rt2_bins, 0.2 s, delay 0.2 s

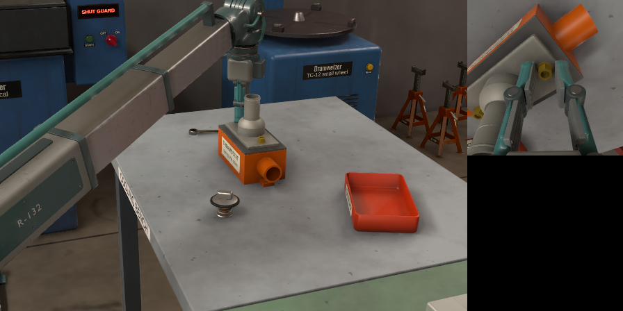R 701 540 103, 0 0 -100, 58 82 0, 21. Base. Camera 197 -816 635, 31 86 -40, 94 -33 2

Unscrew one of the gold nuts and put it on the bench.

0 128 128 128 128 128 47 200 128 128 128
